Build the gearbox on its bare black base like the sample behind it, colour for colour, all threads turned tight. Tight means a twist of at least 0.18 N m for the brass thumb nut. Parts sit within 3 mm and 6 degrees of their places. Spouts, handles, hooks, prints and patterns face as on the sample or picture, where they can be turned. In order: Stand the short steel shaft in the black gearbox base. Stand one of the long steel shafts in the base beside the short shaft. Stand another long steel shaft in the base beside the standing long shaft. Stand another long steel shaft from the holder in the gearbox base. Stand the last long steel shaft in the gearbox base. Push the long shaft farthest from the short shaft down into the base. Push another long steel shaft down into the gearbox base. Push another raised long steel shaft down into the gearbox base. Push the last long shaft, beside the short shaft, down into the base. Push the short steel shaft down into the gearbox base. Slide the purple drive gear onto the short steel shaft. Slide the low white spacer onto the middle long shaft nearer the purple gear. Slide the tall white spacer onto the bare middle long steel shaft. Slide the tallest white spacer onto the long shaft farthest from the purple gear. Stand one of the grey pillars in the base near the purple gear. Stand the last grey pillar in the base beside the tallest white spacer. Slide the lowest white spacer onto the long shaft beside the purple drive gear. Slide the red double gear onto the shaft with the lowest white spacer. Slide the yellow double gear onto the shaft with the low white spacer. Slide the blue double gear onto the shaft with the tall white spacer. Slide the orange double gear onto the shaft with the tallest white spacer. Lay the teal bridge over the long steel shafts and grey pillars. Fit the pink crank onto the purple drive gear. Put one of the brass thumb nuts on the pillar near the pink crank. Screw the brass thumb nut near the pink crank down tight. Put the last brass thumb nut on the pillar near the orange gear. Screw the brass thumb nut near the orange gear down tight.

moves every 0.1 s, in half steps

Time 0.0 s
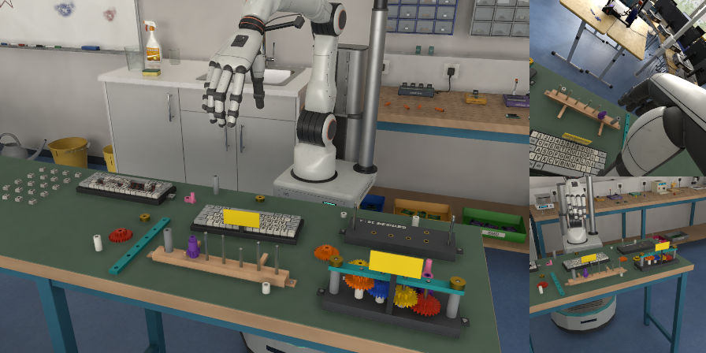C524 R488583530500600500455501411136t521485675i530648677m506649678r482650673l460647646e552540648

hold
B501505506
B503518519
R503500498 B504534534
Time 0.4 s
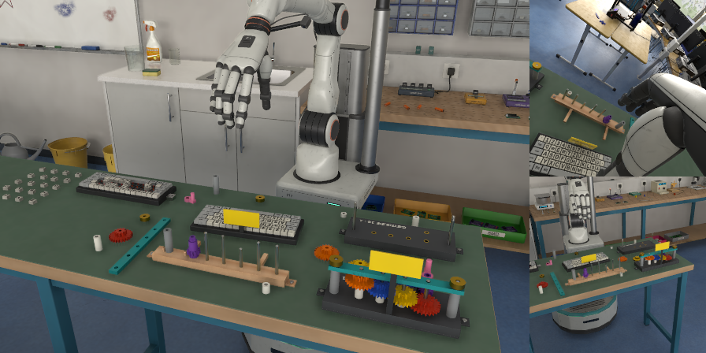C524 R496583525501600500458500409136t521484675i530648677m506649678r482650673l460647646e554540646

B505542541
B505539540
R499498503 B503526528
B501511512
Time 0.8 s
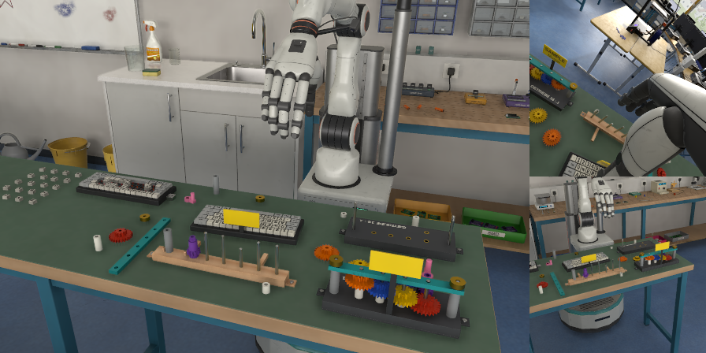C524 R522583512500600501468501405136t521484675i530648677m506649678r482650673l460647646e568540638

hold
hold
hold
hold
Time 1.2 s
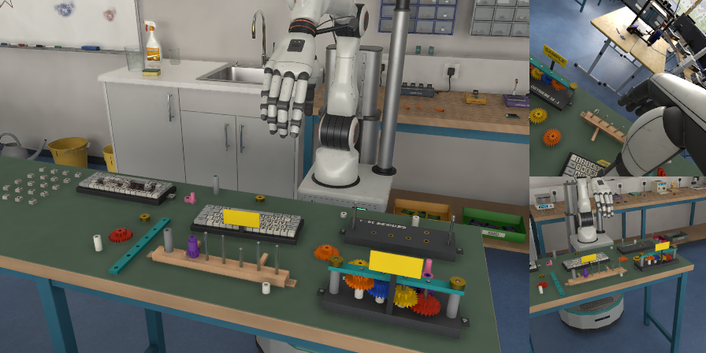C524 R521583512500600500468501405136t521484675i530648677m506649678r482650673l460647646e568540638

hold
hold
hold
R498506501e500506500
R500520500e500522500
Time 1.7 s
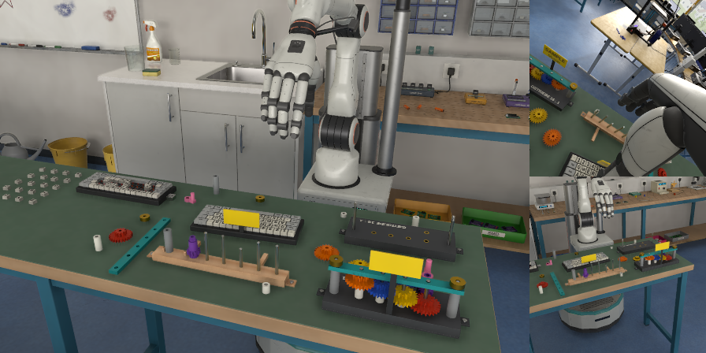C524 R521584512500600500468500405136t521484675i530648677m506649678r482650673l460647646e568541638

R501536502e500536500
R501546502e501542502
R498544501e501542502
R498538501e500542500
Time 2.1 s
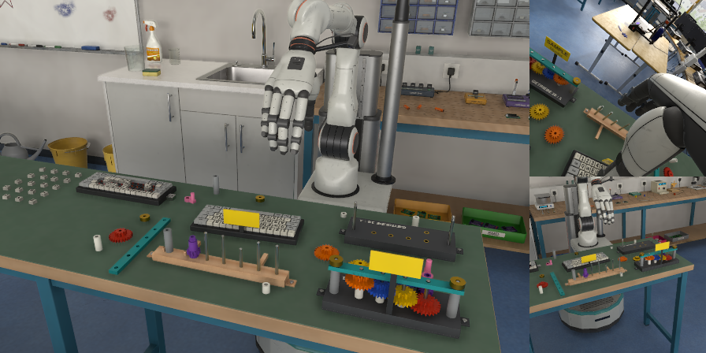C524 R521594512500600500468500405136t521484675i530648677m506649678r482650673l460647646e568549638

R499524503e499532498
hold
hold
R500498500
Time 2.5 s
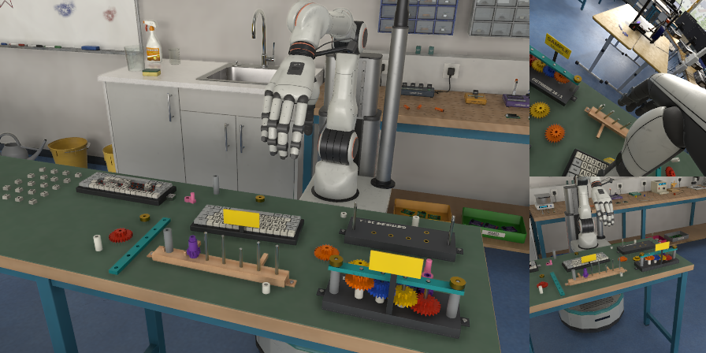C524 R521595512500600500468501405136t521484675i530648677m506649678r482650673l460647646e568553638

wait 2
Rm500499500
Ri498500500m500483501r500491501l500499501
Ri495500500m500438481r500454496l502475509
Ri493500499m502420447r502415462l507431500
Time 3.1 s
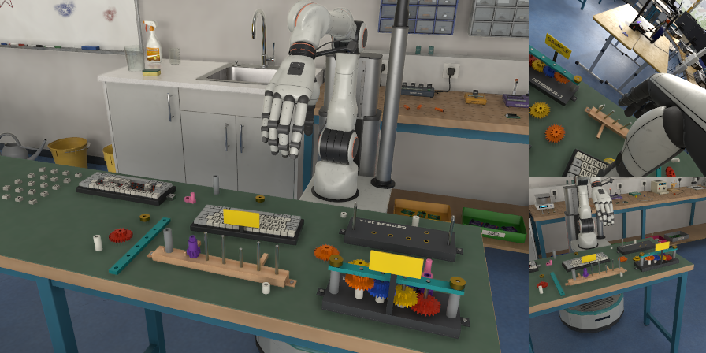C524 R521595512500600500468501405136t521485675i529648677m506636678r482642674l460645647e568553638

Ri494500499m503442437r503427433l510414462
Rm502478456r503463435l506444435
Rr501492467l503481448
Rm501499492r501499492l500499478
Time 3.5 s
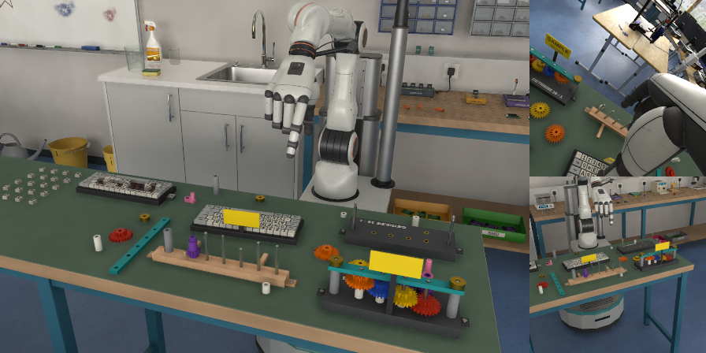C524 R521595512500600500467501405099t521484675i522648676m508562611r486556601l469554594e568553638

Rm501500494r500500497l501500496
R497500499t500503501i500490502r500501494l500502495
R488496488500496500500t500509501i500484502
R475498477498492501500t500511501i500483501
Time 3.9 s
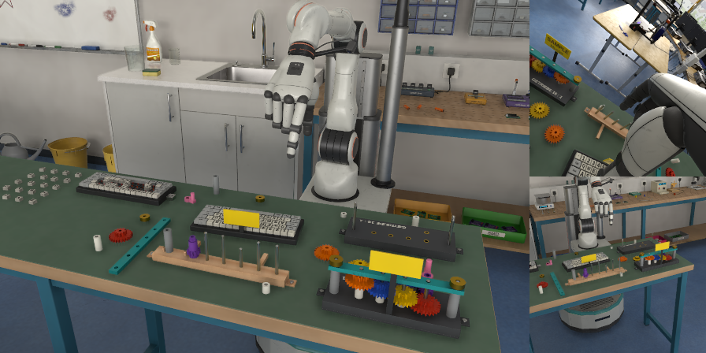C524 R520595511500600500469500405090t522488676i522638678m509562605r486557595l469556586e568553636

R469514469498490501500t500512500i500487500
R466530468498490501500t500512500i500487500
R466538468498490501500t500512500i500487500
R467538469497492499500t500513500i500487500
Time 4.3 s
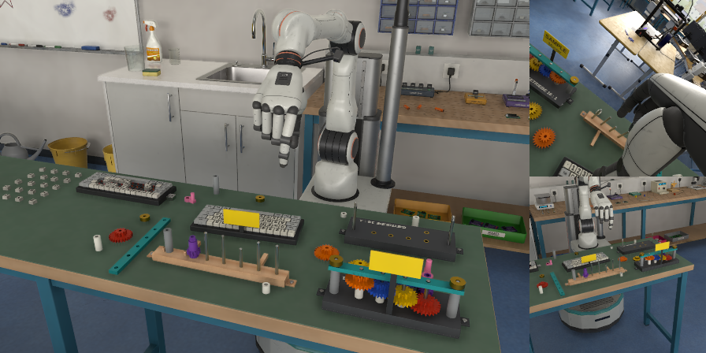C524 R513601504500600500476500403064t522505677i522619678m509562605r486557594l469556585e564552628

R469538469497492499500t500512500i500488500
R469538469496490502500t500511500i500488500
R469538469496490502500t500511500i500488500
R469540469496492502500t500510500i500488500
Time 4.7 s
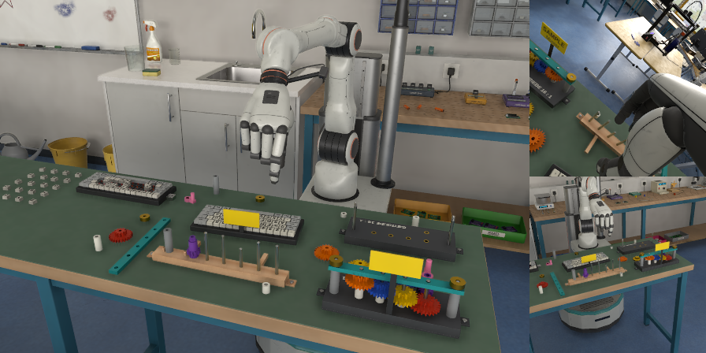C524 R507608498500600499483499402044t522518677i522605678m509562605r486557594l469556585e559552620

R467540469498492501500t500510500i500489500
R467538469498490501500t500510500i500488500
R469538469496490500500t499511500i500490500
R469538469496490500500t500511500i500495500
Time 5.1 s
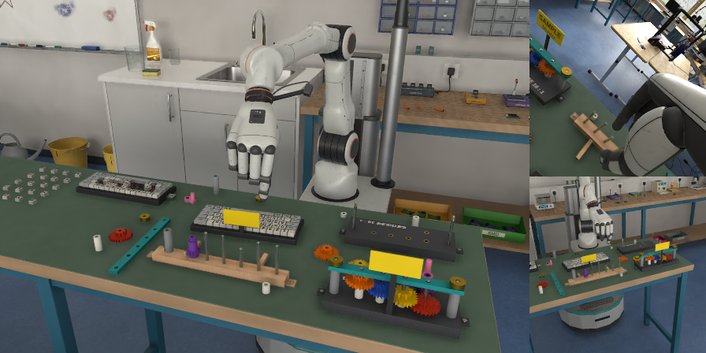C524 R500617490500600498490498401024t522531677i522590678m509561605r486557594l469556585e553553611

R469538469496492502500t500511500i500497500
R469538469496492502500t500511500
R469538469497490499500t501508498i502489497m500500499r500500498l501500498
R468538471497490499500t500501500i500499500m499500500r500500499l501500500
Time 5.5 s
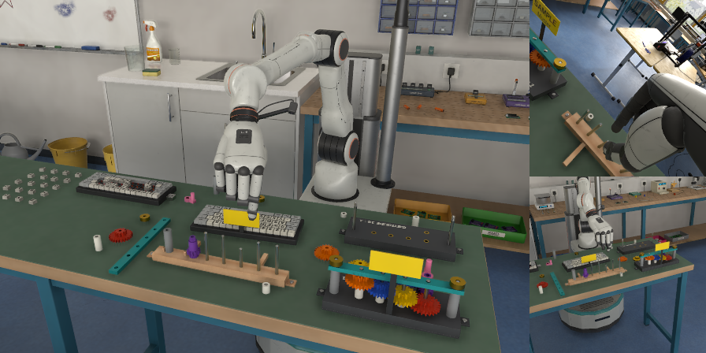C524 R492627482500600497499497400005t522546676i523583678m509562605r486557594l470556585e546556602

R471540472496492502500t500502500i500499500
R473540473496492502500t501512497i501492497m500500497r500501498l500500498
R478538478498494501500t500501500i500503500m500500501r500500501l500499500
R484534486498496501500m500500501r500500501l500500501
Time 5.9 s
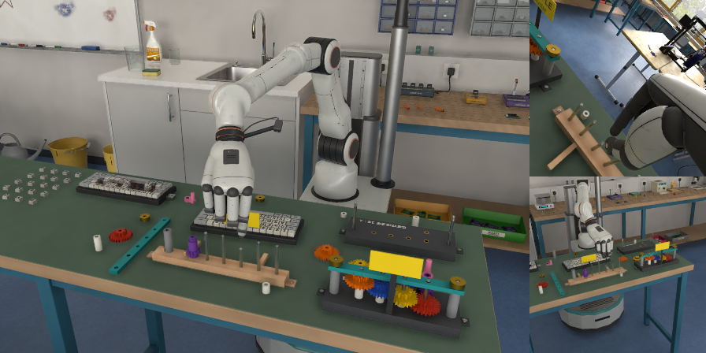C524 R486636476500600496505496400000t522553675i523578676m509562604r486557593l470556583e540560595

R493518495t499494502
R498504501i499503501
hold
hold
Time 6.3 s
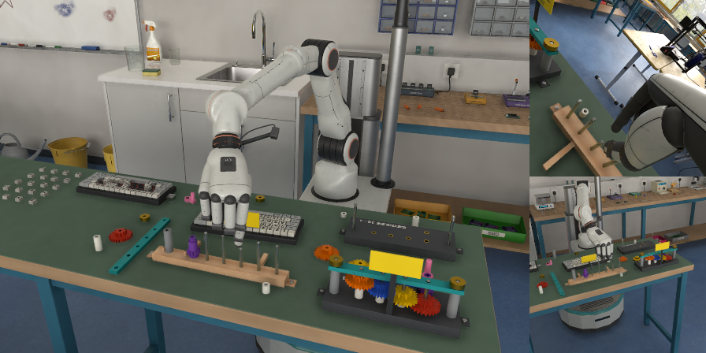C524 R485639475500600495506495400005t521547677i522585678m509562605r486557594l469556585e539561594

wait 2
R501496502
R502496504
hold
R501498502
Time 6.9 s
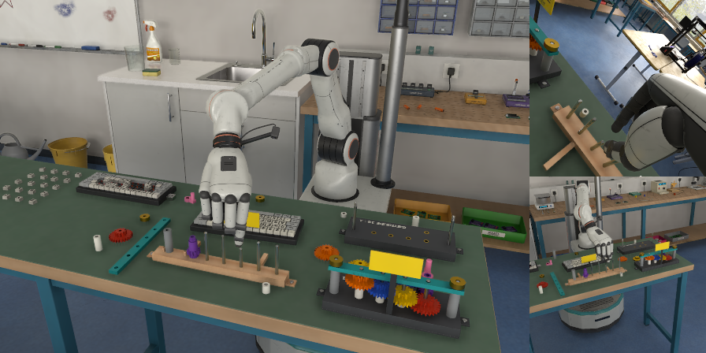C524 R485639475500600495505495400005t521547677i522586678m509562605r486557594l469556585e539561594

hold
hold
R501516502
R501544502
R503560501
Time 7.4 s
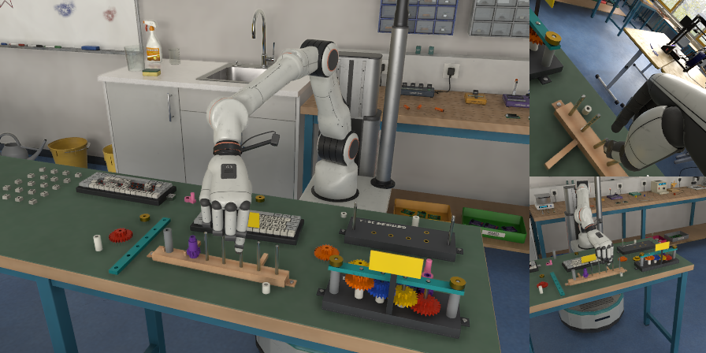C524 R485645475500600495506495400005t521547677i522585678m509562605r486557594l469556585e539561593

R503552501
R501532502497498499500
hold
R499500503
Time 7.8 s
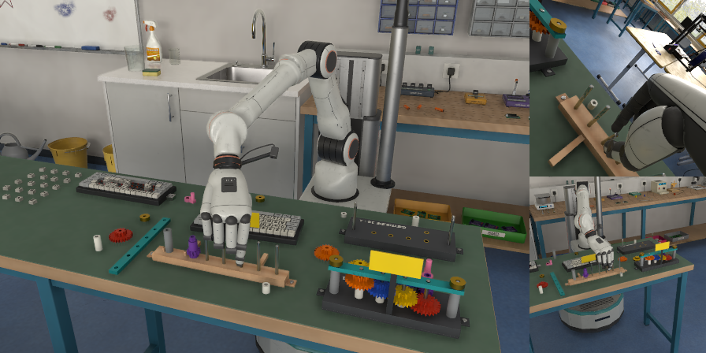C524 R485651474501600494506494400005t521547677i522585678m509562605r486557594l469556585e537562592

hold
Rt500501500
R501496502501502502500t500506500i500496500
R502494504
Rt500505500i501495500
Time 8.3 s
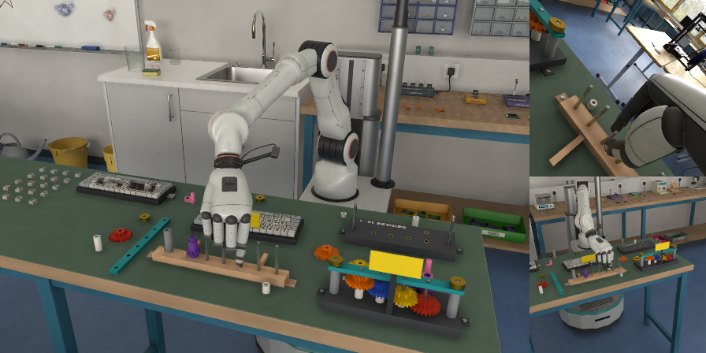C524 R485651475500600495506495400000t521551677i522583678m509562605r486557594l469556585e538562592

Rt500505500i501495500
hold
Rt500500499i500495500
Rt500503499i500497499m500500499r500500499l501500499
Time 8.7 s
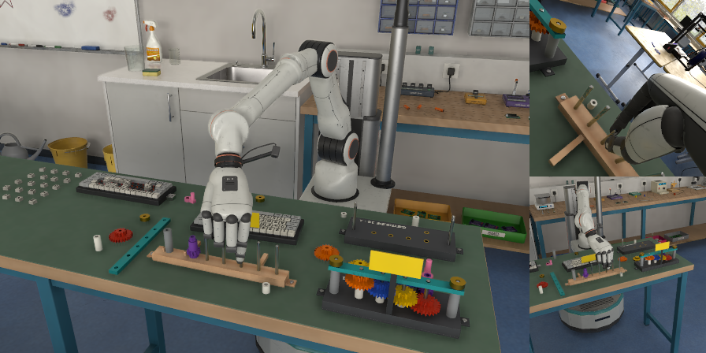C524 R485651475500600495506495400000t521554677i523579679m509562605r486557594l469556585e538562592

Rt500504498m500500496r500500496l501500496
Rt500507499i500497499m500500495
Rm500500495r500500496l500500496
Rt501505499i501496499m500500496r500501497l500501497
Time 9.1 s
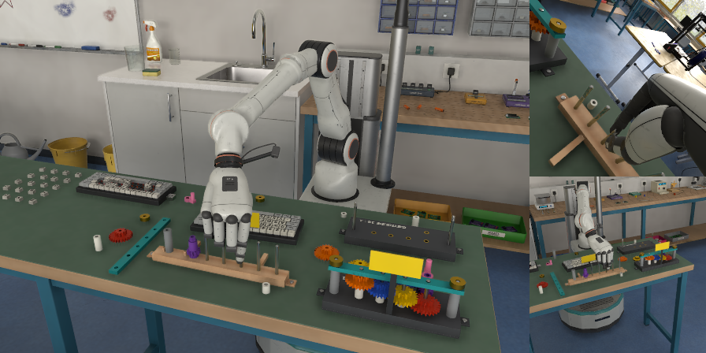C524 R485651475500600495506495400000t521555677i523579679m509562600r486557590l470556581e538562592

Rr500501497
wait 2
Rt500503499i500497499
Rt500501500i500499500
Rt500499500i500501500
Rt500499500i500501500
Rt500498500i500502500
Rt500498500i499503500
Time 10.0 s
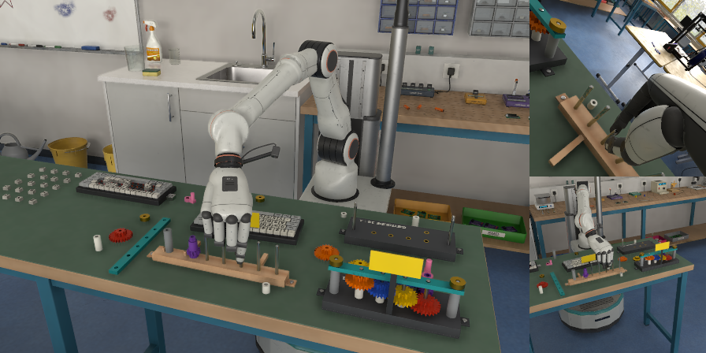C524 R485651475500600495506495400000t521552677i523580679m509562598r486558587l470557579e538562592

Rt500494500i499506500m500500502r500500502l500500501
Rm500500503r500500503l500500502
Rm500499504l500500502
Rm500500503r500500503l500500502
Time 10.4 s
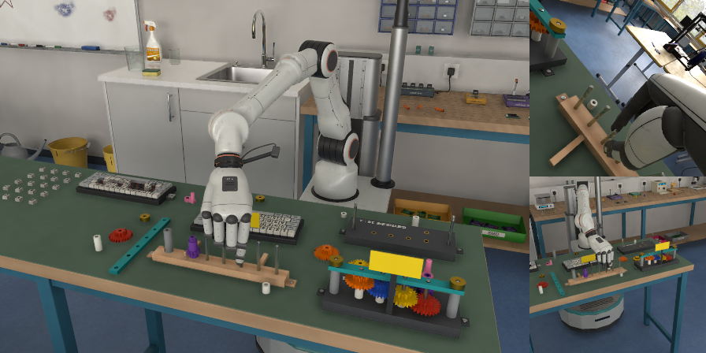C524 R485651475500600495506495400005t521547677i522585679m509561602r486558590l469557581e538562592

Rm500500503r500500503l500500502
Rm500500503r500500503l500500502
R502496504
R503492505l501499501
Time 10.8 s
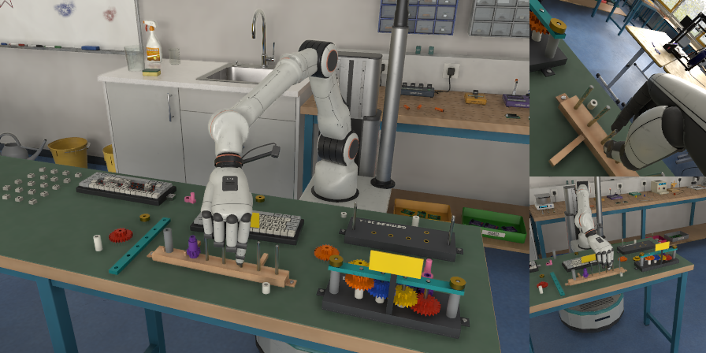C524 R486650475500600495506495400005t521547677i522586679m509561605r486558593l469557583e538562592

R504490507l501499501
Rl501499501
hold
R501498502
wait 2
Rt500502500i500498500
